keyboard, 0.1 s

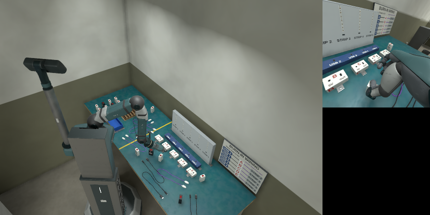R 17 1489 1214, 21 89 40, 88 1 -47, 24, tips 16 20 107, 16 74 108, 6 43 74. Base. Camera 1617, 1 65 76, 100 -1 0

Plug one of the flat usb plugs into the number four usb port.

> a1 f11
